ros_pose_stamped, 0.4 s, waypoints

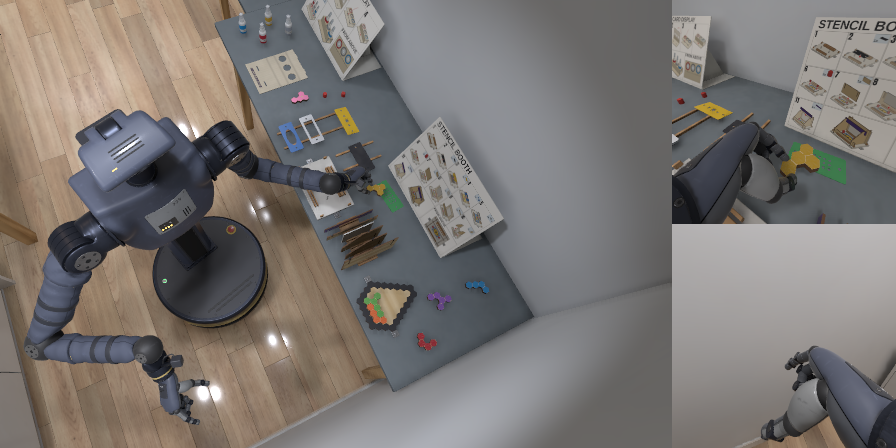R 531 -267 1001, 55 38 -75, 62 -78 6, 58, tips 15 -4 124, 15 96 126, 6 43 74, -10 40 66, -21 39 59. L 336 612 877, 53 30 -79, 50 -87 0, 10, tips 15 -29 124, 16 -62 126, 7 -45 63, -10 -42 56, -22 -42 51. Base. Camera 665 -38 2351, -19 29 -94, 67 73 9
right_pose: {position: {x: 0.5305, y: -0.2665, z: 1.0008}, orientation: {x: -0.879, y: -0.317, z: -0.345, w: 0.090}}
right_gripper: {position: 0.0585}
right_thumb: {thumb_x: 0.0148, thumb_y: -0.0036, thumb_z: 0.1245}
right_index: {index_x: 0.0152, index_y: 0.0965, index_z: 0.1256}
right_middle: {middle_x: 0.0058, middle_y: 0.0433, middle_z: 0.0741}
right_ring: {ring_x: -0.0099, ring_y: 0.0404, ring_z: 0.0661}
right_little: {little_x: -0.0215, little_y: 0.0392, little_z: 0.0595}
left_pose: {position: {x: 0.3364, y: 0.6116, z: 0.8768}, orientation: {x: -0.916, y: -0.243, z: -0.309, w: 0.083}}
left_gripper: {position: 0.0095}
left_thumb: {thumb_x: 0.0152, thumb_y: -0.0290, thumb_z: 0.1241}
left_index: {index_x: 0.0157, index_y: -0.0622, index_z: 0.1257}
left_middle: {middle_x: 0.0068, middle_y: -0.0449, middle_z: 0.0628}
left_ring: {ring_x: -0.0104, ring_y: -0.0420, ring_z: 0.0558}
left_little: {little_x: -0.0220, little_y: -0.0420, little_z: 0.0506}
base: {forward: 0.0000, left: 0.0000, turn_left: 0.000}

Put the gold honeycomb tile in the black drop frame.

right_pose: {position: {x: 0.5305, y: -0.2669, z: 1.0006}, orientation: {x: -0.879, y: -0.317, z: -0.345, w: 0.090}}
right_gripper: {position: 0.0586}
right_index: {index_x: 0.0152, index_y: 0.0970, index_z: 0.1248}
right_middle: {middle_x: 0.0058, middle_y: 0.0435, middle_z: 0.0737}
right_little: {little_x: -0.0213, little_y: 0.0393, little_z: 0.0589}
left_pose: {position: {x: 0.3630, y: 0.6149, z: 0.9299}, orientation: {x: -0.918, y: -0.233, z: -0.311, w: 0.079}}
left_gripper: {position: 0.0000}
left_thumb: {thumb_x: 0.0172, thumb_y: -0.0400, thumb_z: 0.1211}
left_index: {index_x: 0.0173, index_y: -0.0508, index_z: 0.1225}
left_middle: {middle_x: 0.0068, middle_y: -0.0449, middle_z: 0.0627}
left_ring: {ring_x: -0.0106, ring_y: -0.0422, ring_z: 0.0557}
left_little: {little_x: -0.0213, little_y: -0.0413, little_z: 0.0512}
base: {forward: 0.0001, left: 0.0000, turn_left: 0.001}
